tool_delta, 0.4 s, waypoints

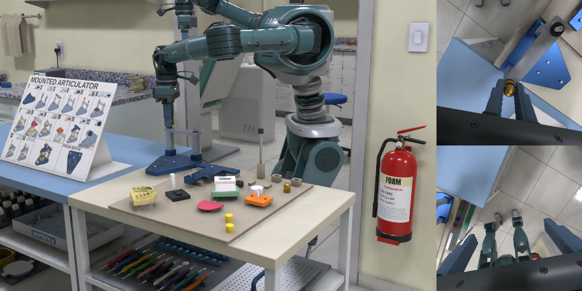R -121 141 1827, 0 100 0, -8 0 100, 110. L -162 345 1547, 0 100 0, -20 0 -98, 18. Base. Camera 1332, 0 26 96, 100 2 0

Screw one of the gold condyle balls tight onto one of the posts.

R501500500500500500500 L501500501501501567483 B500500500
